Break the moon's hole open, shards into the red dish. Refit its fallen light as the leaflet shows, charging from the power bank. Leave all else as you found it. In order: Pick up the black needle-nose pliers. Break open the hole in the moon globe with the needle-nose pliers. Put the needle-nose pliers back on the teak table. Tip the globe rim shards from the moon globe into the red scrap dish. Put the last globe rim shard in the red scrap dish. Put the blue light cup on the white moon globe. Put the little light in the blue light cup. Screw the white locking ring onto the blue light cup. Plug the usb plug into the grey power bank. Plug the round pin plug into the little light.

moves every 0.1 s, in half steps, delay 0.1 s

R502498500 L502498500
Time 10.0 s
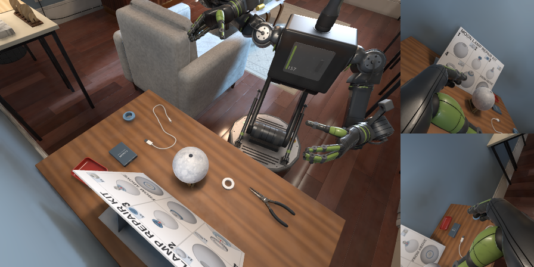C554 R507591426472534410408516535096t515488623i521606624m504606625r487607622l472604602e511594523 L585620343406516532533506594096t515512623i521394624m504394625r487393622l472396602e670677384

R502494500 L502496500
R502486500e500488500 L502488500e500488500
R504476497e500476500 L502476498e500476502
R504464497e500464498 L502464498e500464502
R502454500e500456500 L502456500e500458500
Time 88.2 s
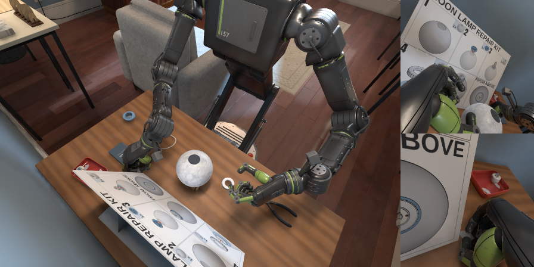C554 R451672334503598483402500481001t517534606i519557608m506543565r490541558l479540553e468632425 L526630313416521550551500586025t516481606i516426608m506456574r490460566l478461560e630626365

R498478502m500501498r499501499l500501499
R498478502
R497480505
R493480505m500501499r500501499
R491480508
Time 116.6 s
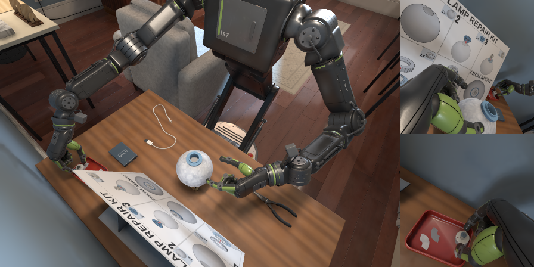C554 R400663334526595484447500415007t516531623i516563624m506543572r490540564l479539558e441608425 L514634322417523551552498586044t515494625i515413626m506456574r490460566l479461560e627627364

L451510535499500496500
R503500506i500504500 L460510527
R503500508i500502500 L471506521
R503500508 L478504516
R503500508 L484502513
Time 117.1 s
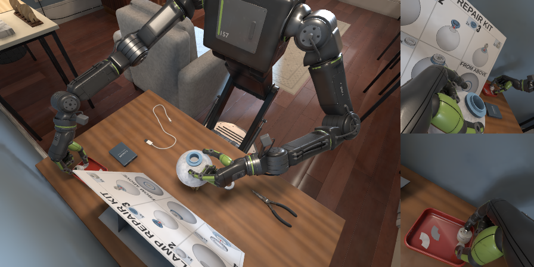C554 R400663334526595483447500415019t515523625i515572625m506543575r490540566l479539559e441609426 L503636329417524550551497586044t515494625i515413626m506456574r490460566l479461560e622629362

R503502506 L491502508
R502506502i499499500
R502508502
R502508502i499498500
hold
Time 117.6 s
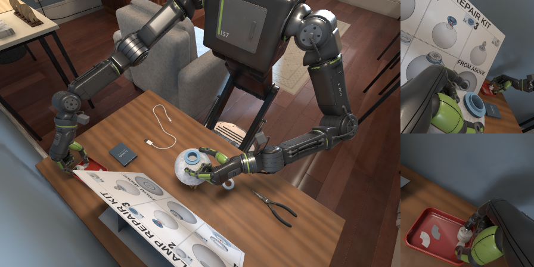C554 R400664334526595483447499415020t515523625i515572625m506543575r490540566l479539559e441609426 L501637330417525550551498586044t515494625i515413626m506456574r490460566l479461560e621629361

Ri500498500
hold
hold
R501500504
R501494504
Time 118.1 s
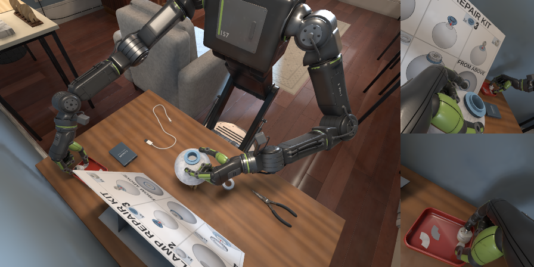C554 R400664334526595483447499415019t515523625i515571625m506543575r490540566l479539559e441609426 L501637330417525550551497586044t515494625i515413626m506456574r490460566l479461560e621629361

R500488502
R500486500
R500486500 L501498504r500501500
hold
R500500502
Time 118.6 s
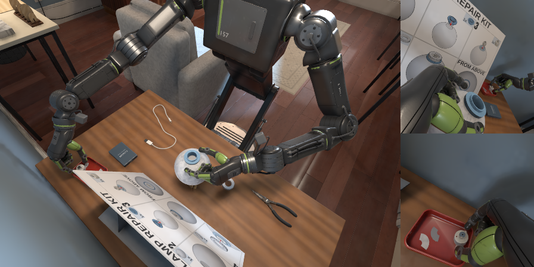C554 R400662334526595484447500415019t515523625i515570625m506543575r490540566l479539559e441608426 L501637330417525550551498586044t515494625i515413626m506456574r490460566l479461560e621629362

R500506502i500501500
R500504502i500501500
R501502504i500500501 Lr499499500
R505498505i500499500
R508498509i500499500
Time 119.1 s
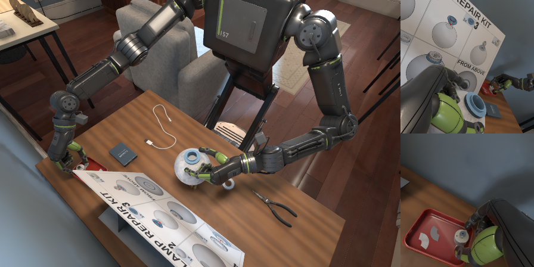C554 R400663334526595484447500415019t515523625i515571626m506543575r490540566l479539559e441609426 L501637330417525550551497586044t515494625i515413626m506456574r490460566l479461560e621629362

R508498511
R508498509
R508498509 Lr501500499
R507498507
R505498505
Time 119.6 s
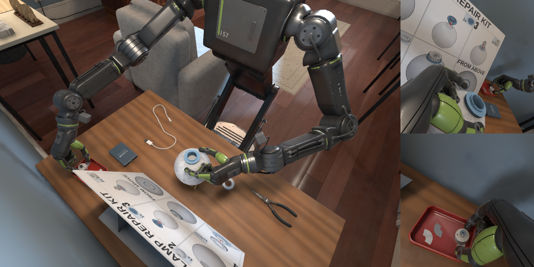C554 R402663336526595484447500415019t515523625i515570626m506543575r490540566l479539559e441612430 L501637330417525550551497586044t515494625i515413626m506456574r490460566l479461560e621629362

hold
R500496500
R497494496 Lr500500501
hold
R500498500
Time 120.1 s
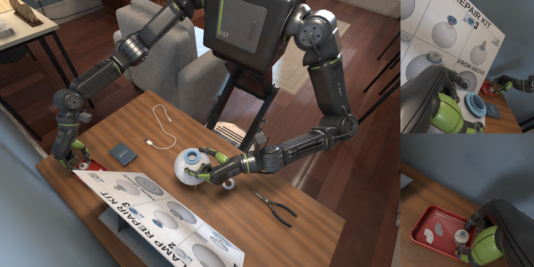C554 R402663335526595484447500415019t515523625i515570626m506543575r490540566l479539559e441611429 L501637330417525550551497586044t515494625i515413626m506456574r490460566l479461560e621629362

hold
Lr499499500
R500496502
R502496502 L500496502497500496500
R504498501 L500492502495500493500
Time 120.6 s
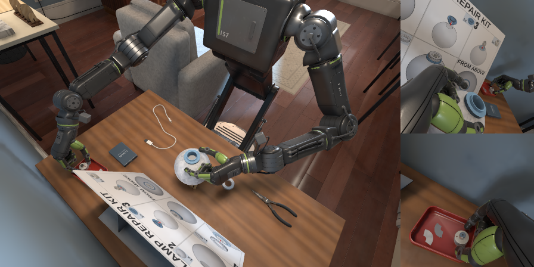C554 R402663335526595484447500415019t515523625i515570626m506543575r490540566l479539559e441611429 L501637330417525550551497586044t515494625i515413626m506456574r490459566l479461560e622629361

R504502501 L499488504494500489500
R502504502 L497488505492500487500r500501500e501482480
R500506502 L495492507e498490486
R500506502 L493496509
hold
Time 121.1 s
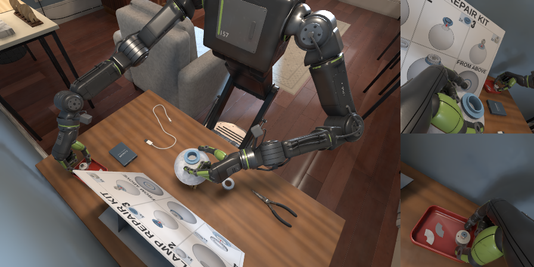C554 R402665335526595484447500415019t515523625i515570626m506543575r490540566l479539559e441611428 L500636331420534549551498586044t515494625i515413626m506456574r490460566l479461560e622626358

R502498502
hold
hold
Rt500506500i500494500 Lt500497500i501504500
hold
Rt500506500i500494500 Li500504500
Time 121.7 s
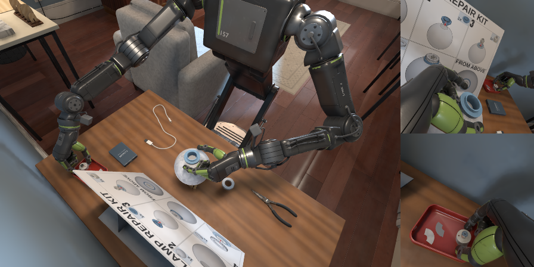C554 R402665335526595484447500415013t515526625i515567626m506543575r490540566l479539559e441611428 L500636331419534549551498586041t515492625i515416626m506456574r490460566l479461560e622626358

Rt500502499i500498499 Lt500497500i500504500
Rt500508498i501492498m500500499r500500499 Li500505500
Rt501514496i502486496m500500497r500500497l501500497 Lt500497500
Rt502518494i503482494 Lt500497500i500505500
Rm500500497r500500497 L500498502t500497500i500505500
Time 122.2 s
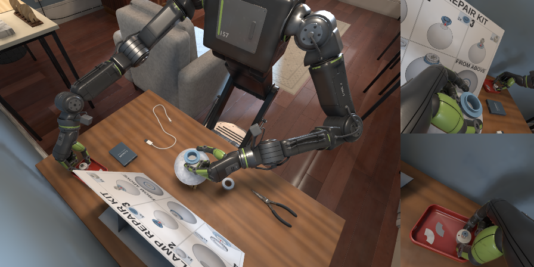C554 R402665335526595484447500415011t515528624i516565625m506543572r490540563l479539557e441611428 L500636331419534549551498586034t515488625i515422626m506456574r490460566l479461560e622626358

Rt501518495m500500497r500500497l501500497 Lt500497500i500505500
Rm500500497 Lt500496500i500506500
Rm500500497r500500497 Lt500499500i500502500
Rt502518495m500500497r500501497l500500498 Lt500493499i500508498m500500499r500500499l500500499
Lt501486498i501514497m500500497r500500497l500500497
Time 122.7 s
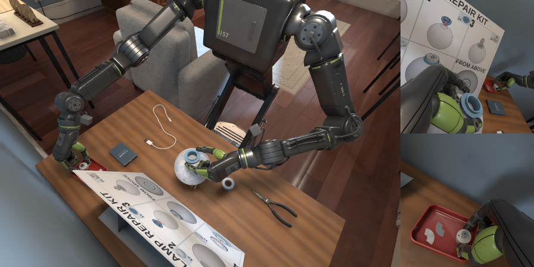C554 R402665335526595484447500415011t515528624i516564625m506543568r490540559l479539554e441611428 L500636331419534549551498586030t515486625i515426626m506457574r490460566l479461559e622626358

Rm500500497r500501498l500501498 Lt501482497i502517496
Lm500500497r500500497l501500497
Lt501481497i502518496m500500497r500500497
Rm500501498r499501499l500501499 Lm500500497l501499498
Lm500500497r500500497l500500498
hold
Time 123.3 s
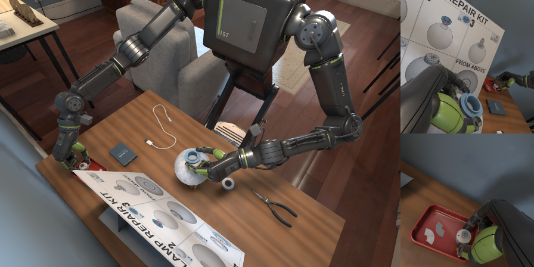C554 R402665335526595484447500415011t515528624i516564625m506544563r490541557l478541551e441611428 L500636331419534549551498586028t515485624i515427625m506456567r490460560l479460554e622626358

Rm500501499r500501499l500501499 Lm500500497r500499497l500500498
R500492502
R500480502 Lm500500497r500499498l500499498
R503468504
R503462508
R512456520e479502534 Lm500499499r500499499l500499499
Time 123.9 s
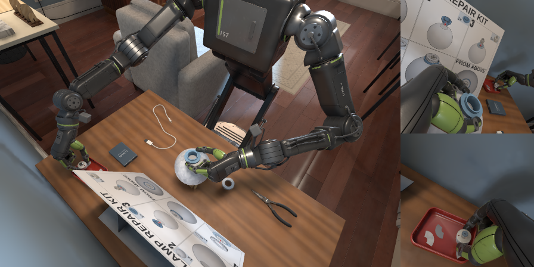C554 R402660335526595484447500415012t515528624i516564625m506545563r490542556l478542551e440611430 L500636331419534549551498586028t515485624i515427625m506456564r490459557l478459552e622626358

R527450540 L500494502
R535456549 L500490502
R527468538 L500488502r500498499
R516480522
hold
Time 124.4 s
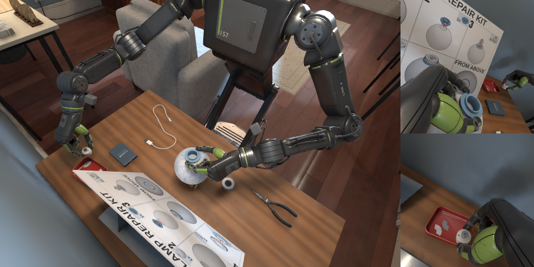C554 R408650344526595483447499415012t515528624i516564625m506545563r490542556l478542550e435615444 L500634332420534549551498586029t515485624i515427625m506455563r490458556l478458551e622626358

hold
hold
hold
R513490504500502500500 L503500504
R530480507498506498500 L502502502
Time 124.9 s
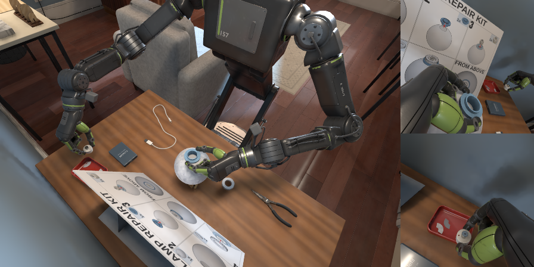C554 R409650344526595484447500415012t515528624i516564625m506545563r490542556l478542550e435615444 L500634331419534549551498586029t515485624i515427625m506455563r490457556l478458551e622626358

R554468509496510499500 L502504502
R575456512496512499500 L500504502
R589448513495514497500t503518495i502484495r500501500
R593446512495514497500 L500500502
R595448510495514497500
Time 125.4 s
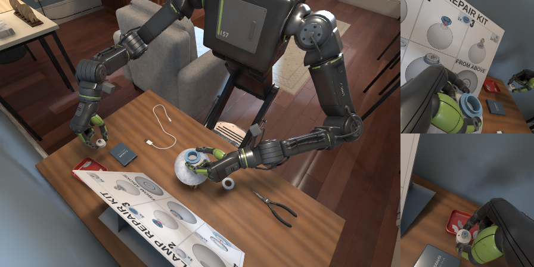C554 R427639347526594477439498421012t516528624i516564625m506545563r490543556l478542550e437619450 L500636331419534549551498586029t515485624i515427625m506455563r490457556l478458551e622626358

R597452508495514495500
R600456503495514495500
R601466495495514497500
R604474488495514497500
R604480482495514497500
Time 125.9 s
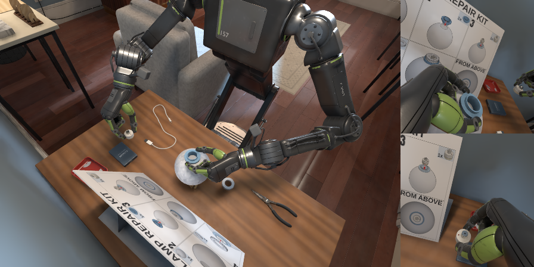C554 R453629347525592469428496430011t517528624i516564625m506545563r490543556l478542550e444625443 L500636331419534549551498586029t515485624i515427625m506455563r490457556l478458551e621626358

R604486478495514497500
R603488476495514497500e552510438
R602490479495514497500e542496440
R594490480495514497500e525480443
R567492487496510499500e509474456
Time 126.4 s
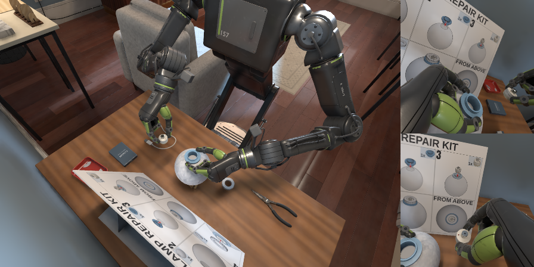C554 R481626340524589461419496441011t517528624i516564625m506545563r490543556l478542550e455625427 L500636331419534549551498586029t515485624i515427625m506455563r490457556l478458551e621626358

R541494493498506498500e507484470
R518496499
R506498501
R500498502
Rt500518495
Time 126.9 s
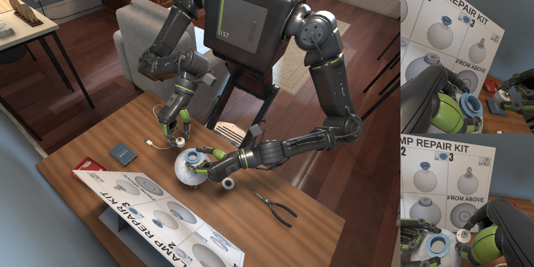C554 R489625338523588459417496444011t517528624i516564625m506545563r490543556l478542550e457623423 L500636331419534549551498586029t515485624i515427625m506455563r490457556l478458551e621627358

hold
hold
hold
R496500503
hold
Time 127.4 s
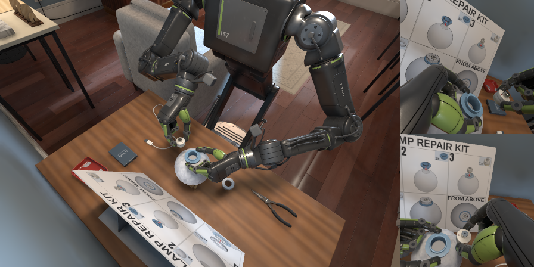C554 R489625338523588459417496444011t516528624i516564625m506545563r490543556l478542550e457623423 L500636331419534549551498586029t515485624i515427625m506455563r490457556l478458551e621627358

hold
hold
R508500499
R517502491500500502500
R524504486
R526504485498500502500
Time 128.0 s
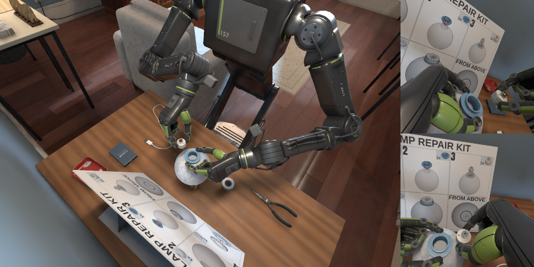C554 R491626337522589460417495444011t516528624i516564625m506545563r490543556l478542550e459623421 L500636331419534549551498586029t515485624i515427625m506455563r490457556l478458551e621627358

R524504486
R524504486500500502500
R522504486
R518502489498500502500
R511500496
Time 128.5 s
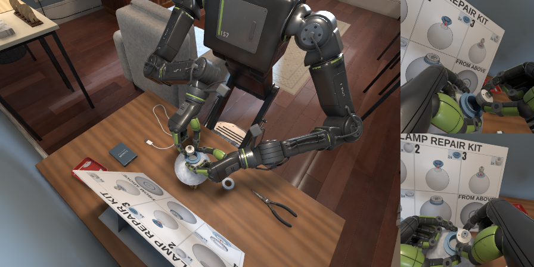C554 R498628332521589460417494444011t516528624i516564625m506545563r490543556l478542550e464623417 L500636331419534549551498586029t515485624i515427625m506455563r490457556l478458551e621627358

hold
R498502502
R498506502
R500510502
R500510502
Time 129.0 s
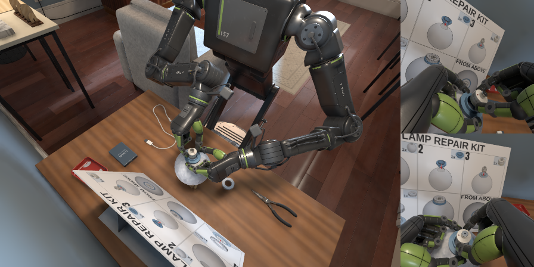C554 R499629331520589459417493444011t516528624i516564625m506545563r490543556l478542550e465624417 L500636331419534549551498586029t515485624i515427625m506455563r490457556l478458551e621627358

R498510502
R499508504e496498501
hold
R500502502
hold
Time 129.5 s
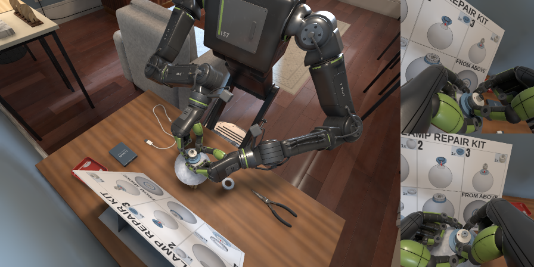C554 R499631331520589459417493444011t516528624i516564625m506545563r490543556l478542550e464624418 L500636331419534549551498586029t515485624i515427625m506455563r490457556l478458551e621627358

hold
Rt500513496i501487496 Lt500486498i501513498
Rt500505499i500496499 Lt500495500i500505500
Rt500499500i500501500 Lt500501500i500499500
Rt500497500i501503500 Lt500503500i500497500
Rt500495500i501504500 Lt500505500i500495500
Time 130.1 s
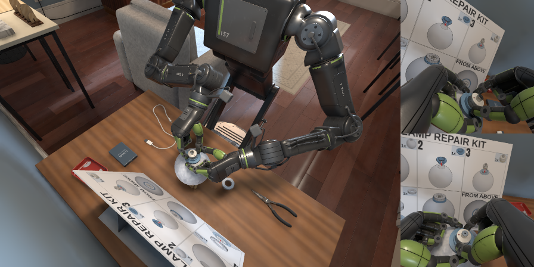C554 R499631331520589459417493444013t517527624i515566625m506545563r490543556l478542550e464624418 L500636331419534549551498586031t515486625i515425626m506455563r490457556l478458551e621627358

Rt499489500i500510500m500499505r500498503l500499503 Lt500511500i500487500m500501505r500502504l501501504
Rt498489500i499508500m500498507r500498506 Lt500507500i500489500m500502507l500501503
Rt497490500i499504500m500498507r500498506l501498506 Lt500503500m500502507r500502507l501502506
Rt498496500m500500506r500500502l500499503 Li500499500m500500506r500500504l500500503
Rt499499500m500500505r500500502 Lt500498500m500499504r500500504l500500503
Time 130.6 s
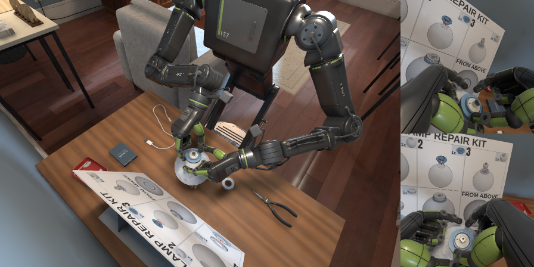C554 R499631331520589459417493444028t515516624i515575625m506543570r490541562l478540555e464624418 L500636331420534549551498586046t515496625i515412626m506458570r490459562l479460556e621627358

Rr500500502l500500502 Lm500499503l500500502
Rt499500500 Lt501497500r500500502
Rt499500500r500500502 Lr500500502
Rr500500502l501500502 Lt501497500l500500501
Rt499500500 Lr500501501
R498486502 Ll501501501
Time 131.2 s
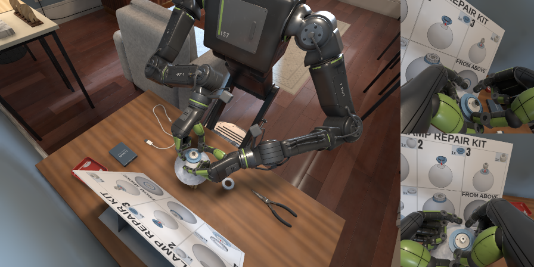C554 R499631331520589459417493444026t515518624i515575625m506543574r490541565l479540559e464624418 L500636331419534549551498586044t515494624i515413626m506457574r490459566l478460559e621627358

R495472505
R479456518t499500500
R463452531498500498500t500501500 L502498502t500501500
R463470531490496490500 L508494501
R473494523480492479500 L517488495498500500500
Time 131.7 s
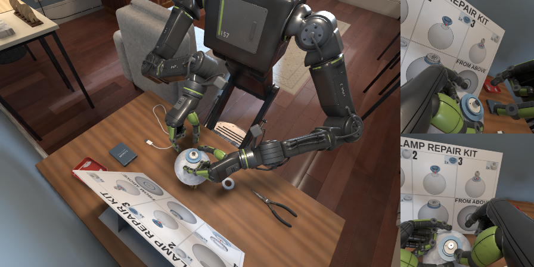C554 R493622336524587456418494443026t514518624i515575625m506543574r490541566l479540559e459623421 L501636331419534549551498586043t515493624i515413626m506457574r490460566l479461560e622626358

R482508515476488476500 L531484489494500501500
R488512512473488474500e475532577 L540480483494500503500
R490514512475488474500 L549476475
R488516512475488474500 L554472470
R488516512473488474500 L545478476
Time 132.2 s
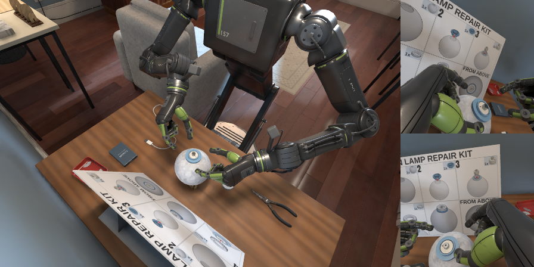C554 R490625338548567443424499435026t515518624i515575625m506543574r490541566l479540559e453632441 L512631325419534548551501586043t515493624i515413626m506457574r490460566l479461560e631618357

R488516512473488474500 L528486487
R488516510473488474500 L511492496
R489516508473490474500 L502496500
R490516510475490474500
R491514510478490475500
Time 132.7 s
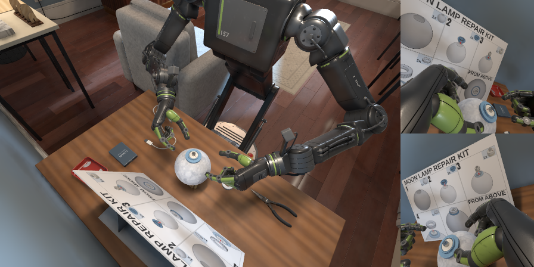C554 R488629340567539437431500427026t515518624i515575625m506543574r490541566l479540559e453636458 L516629322419534548551501586043t515493624i515413626m506457574r490460566l479461560e633616358

R493510507483492483500
R495506507488494488500
hold
R498498502498500498500
hold
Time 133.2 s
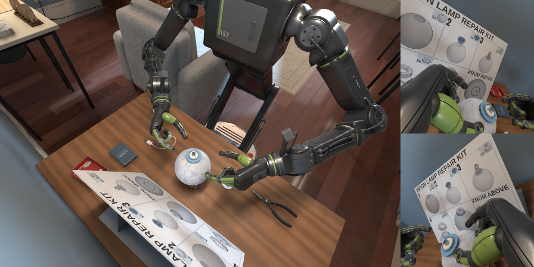C554 R487630341573526437435500424026t515518624i515575625m506543574r490541566l479540559e451636463 L516629323419534548551501586043t515493624i515413626m506457574r490460566l479461560e633617358

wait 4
L499496504
hold
hold
hold
Lt500501500i500499500m500500501
Lt500505501i502494501m499499512
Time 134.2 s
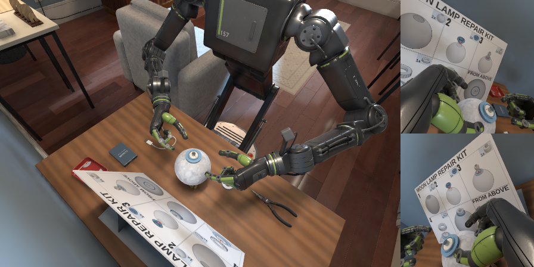C554 R487630341573526437434500425026t515518624i515575625m506543574r490541566l479540559e451636463 L516629323419534548551501586044t515493624i515413626m506457574r490460566l479461560e633616358

Lt500511500i505488500m498486535
Lt500515499i506488499m499463546
Lt500513498i507488498m501443536
Lt500508498m502458516
Lm501473502
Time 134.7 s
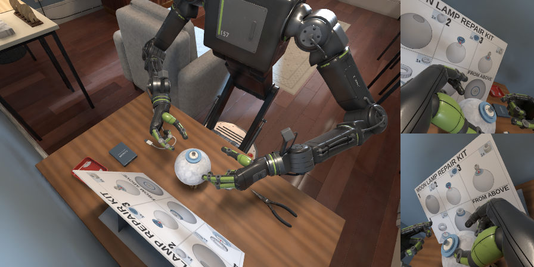C554 R487630341573526437434500425026t515518624i515575625m506543574r490541566l479540559e451636463 L516629323419534548551501586096t515511623i523395624m506405626r490460566l479461560e633616358

Lm500488499
Lm500493499
Rt500491500i500510500 L501500504498502498500t500485501i500509501m500511499
Rt500488500i500512500 L503502504495504497500t500482502i500512501m500512500
L505504503491506493500t500484501i500513500m500512500
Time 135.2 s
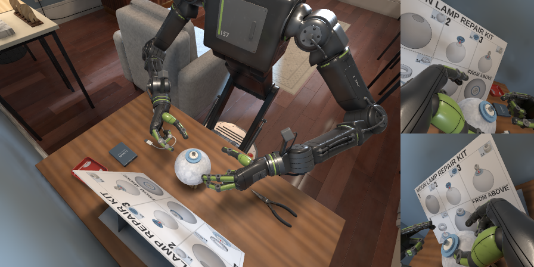C554 R487630341573526437434500425037t514512624i515583626m506543574r490541566l479540559e451636463 L516630323420536549552501585081t515500624i524403626m506404625r490460566l479461560e633616358

L507508503484510489500t500494500i500511500m500512500
L509514505479514483500t500495500i500505500m500505500
L511518504475516482500i500506500m500505500
L511518504474518480500t500496500i500501500m500501500
L511518506474518480500t500499500i500502500m500502500
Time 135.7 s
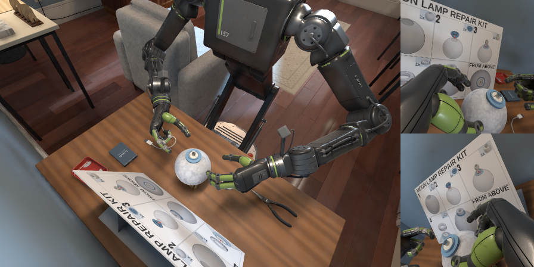C554 R487630341573526437434500425044t515506624i515587625m506543574r490541566l479540559e451636463 L519635323433556549564509577062t515491624i524414625m506414625r490460566l479461560e633613355

L511518504474516480500t500496500i500503500m500502500
L509520507474516480500t500501500i500502500
L509518507474518480500
L509518507474518480500
L509518507475518482500
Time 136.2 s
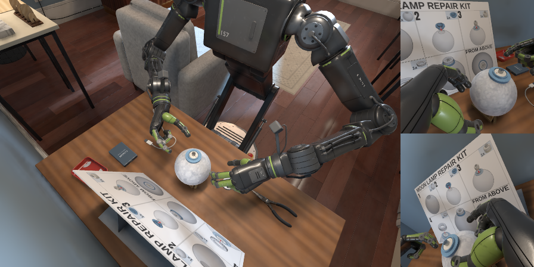C554 R487630341573526437434500425044t515506624i515587625m506543574r490541566l479540559e451636463 L523642324453577542577513562060t515491624i524416625m506416625r490460566l479461560e632610351

L510518509475518482500
L512520508474516480500
L512520508474516480500
L510520509474518480500
L509520507474518480500
